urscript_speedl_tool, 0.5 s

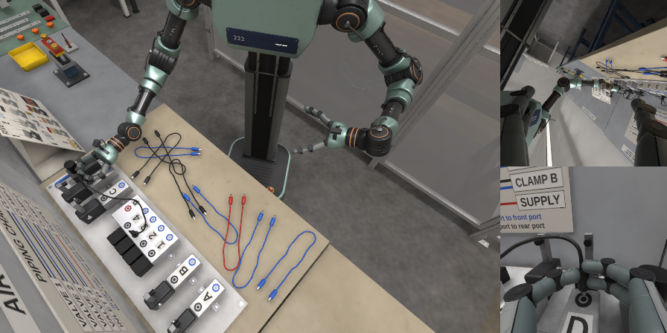R -576 863 457, -54 6 -84, -84 -1 54, 4, tips 0 -12 130, 12 6 131, -12 11 131. L 192 716 567, -84 35 43, -30 36 -88, 126, tips 0 75 145, 12 -74 147, -12 -74 147. Base. Camera 1780, 2 86 51, 100 -2 0

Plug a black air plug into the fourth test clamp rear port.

speedl(in_tool([-0.022, -0.001, 0.001, 0.00, 0.00, 0.00]), a=5) # right
rq_move(255) # right
set_thumb([0.000, 0.000, 0.000]) # right
set_index([0.000, 0.000, 0.000]) # right
set_middle([0.000, 0.000, 0.000]) # right
speedl(in_tool([0.000, -0.001, -0.001, 0.00, 0.00, 0.00]), a=5) # left
rq_move(0) # left
set_thumb([0.000, 0.000, 0.000]) # left
set_index([0.000, 0.000, 0.000]) # left
set_middle([0.000, 0.000, 0.000]) # left
set_base([0.000, 0.000, 0.000])
